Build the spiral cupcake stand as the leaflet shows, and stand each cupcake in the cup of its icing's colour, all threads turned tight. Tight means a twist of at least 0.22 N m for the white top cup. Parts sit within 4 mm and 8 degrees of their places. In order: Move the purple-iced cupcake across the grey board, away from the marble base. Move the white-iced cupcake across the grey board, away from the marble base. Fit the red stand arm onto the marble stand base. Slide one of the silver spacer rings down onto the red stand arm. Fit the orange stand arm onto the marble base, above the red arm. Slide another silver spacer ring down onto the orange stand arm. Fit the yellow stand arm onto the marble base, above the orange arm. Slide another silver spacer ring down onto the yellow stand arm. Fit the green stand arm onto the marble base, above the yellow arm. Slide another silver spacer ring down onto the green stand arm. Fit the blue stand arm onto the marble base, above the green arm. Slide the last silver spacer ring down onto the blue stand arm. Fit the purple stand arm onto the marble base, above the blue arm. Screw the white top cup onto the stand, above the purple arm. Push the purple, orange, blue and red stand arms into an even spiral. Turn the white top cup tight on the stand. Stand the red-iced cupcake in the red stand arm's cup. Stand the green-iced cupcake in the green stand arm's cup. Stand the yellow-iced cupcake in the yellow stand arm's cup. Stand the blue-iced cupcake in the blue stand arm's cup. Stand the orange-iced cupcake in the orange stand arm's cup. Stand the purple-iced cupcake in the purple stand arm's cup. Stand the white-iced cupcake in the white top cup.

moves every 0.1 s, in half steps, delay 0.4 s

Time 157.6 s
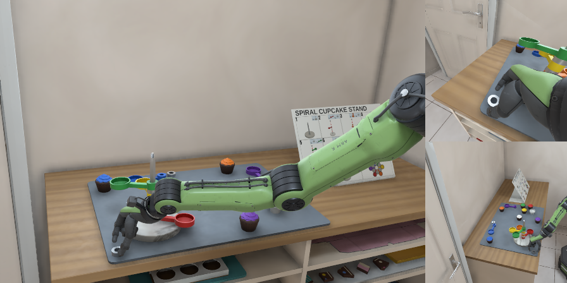C519 R447664491462591481454500589028t515517624i515576626m506543574r490540566e550610477

Rt500504500i500492499
Rt499504500i500492499
Rt500504500i501492499
Rt500502499i501497499
R500504500t500507499i501492498m500500499r500500499
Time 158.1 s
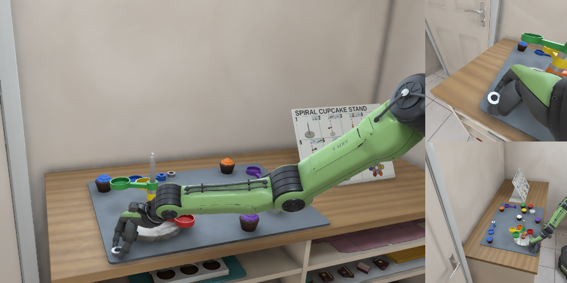C519 R447665491462590480453500588020t515522624i515570626m506543574r490540566e550610477

Rt501512497i502487496m500500497r500500497
R500494500t501514497i502485496e500492500
R500480502t502514497m500500497r500500497e502478500
R500468504t501512498i501488497m500500497r500500497e502468502
R502472502t501507499i500493498m500500497e502474502
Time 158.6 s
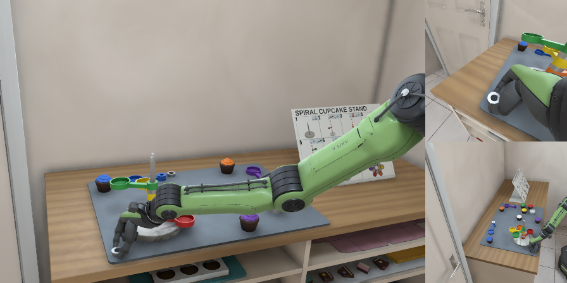C519 R447665490463591480453500588016t515524624i515566625m507543572r490540564e550610476

R502486500t501506499i500494499m500500497r500500497
Rm500500497r500500497
Rr500501498
Rm500501498
hold
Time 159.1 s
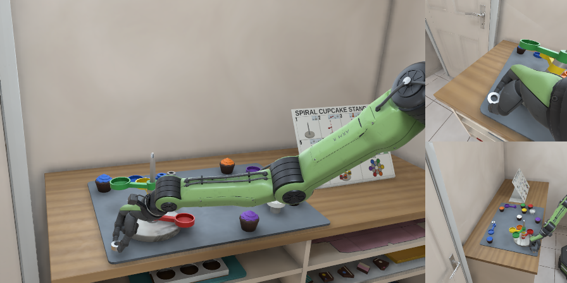C519 R447660491463591480453500588016t515523624i515565625m507543568r490540561e550605476

R502492502500502500500
R503472508500508498500
R503448518500516496500
R502422526500522498500
R504404532500526500500
